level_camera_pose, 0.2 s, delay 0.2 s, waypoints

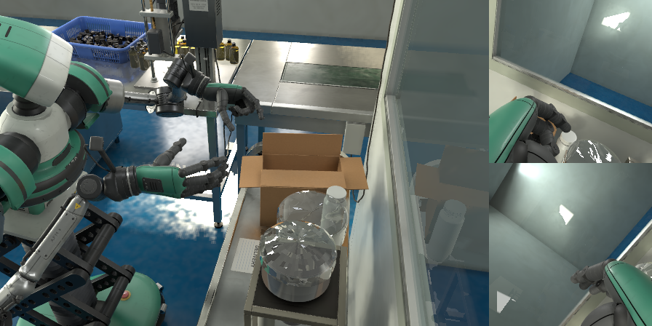R -95 532 735, 66 -5 75, 75 -2 -66, 96, tips 15 -12 123, 21 106 124, 4 106 125, -13 107 122, -28 104 102. L -3 600 965, 43 55 -71, -89 11 -45, 47, tips 15 -4 124, 15 -89 125, 6 -44 74, -10 -40 66, -21 -39 60. Camera 1736, -1 61 80, 100 1 0
R476633434566495575575498434096t500500500i500500500m500500500r500500500l500500500 L499650491543555429411511455047t500500500i500500500m500500500r500500500l500500500

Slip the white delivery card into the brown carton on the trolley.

L494666470522573435403511479046i500501500m500500499
